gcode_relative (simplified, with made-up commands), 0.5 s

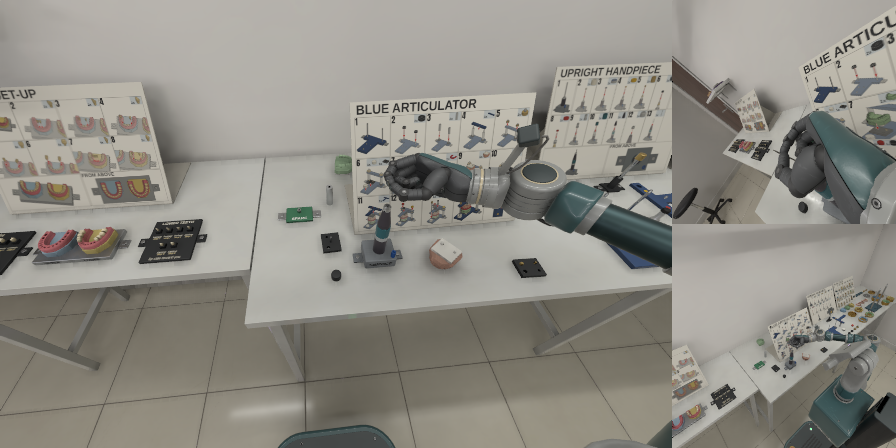R 471 -132 214, -21 95 -22, 98 21 0, 0, tips 17 39 106, 20 51 108, 6 45 64, -10 42 57, -21 41 52. Base. Head -6 49. Camera 130 -12 521, 65 -6 -75, -10 -100 0

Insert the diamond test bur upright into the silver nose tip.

G91 G1 X-1.1 Y1.6 Z-7.8 A8.9 B1.6 C0.2 S0.0
